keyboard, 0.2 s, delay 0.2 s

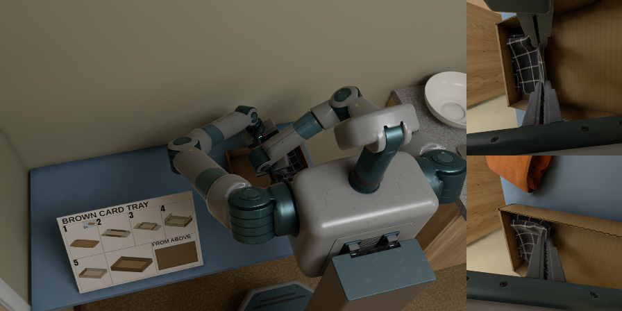R 246 1499 979, 42 83 36, -88 47 -6, 3. L 224 1498 1067, 51 86 0, -83 49 -27, 4. Base. Camera 1550, 3 82 57, 100 -4 0

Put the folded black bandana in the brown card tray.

R> a7 f5 s2 x3 L> a7 f5 s2 z3
